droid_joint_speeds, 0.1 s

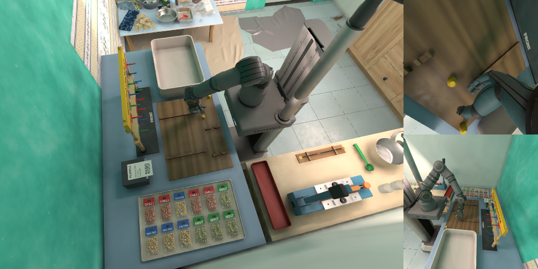R joints -49 40 -51 124 23 42 -19, 327 -31 61, -72 -23 -66, 69 -14 -71, 40, tips 13 13 104, 18 65 105, 3 65 106. Torso joints 539. Base. Camera 492 569 1001, -13 -42 -90, -97 23 3

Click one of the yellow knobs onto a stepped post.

[-1.09, 0.79, -0.49, 0.10, 0.24, 0.00, 1.38, 0.50, 0.000, 0.000, 0.000, 0.000, 0.000, 0.000, 0.000, 0.000, 0.000, 0.000, 0.000, 0.000, 0.00]
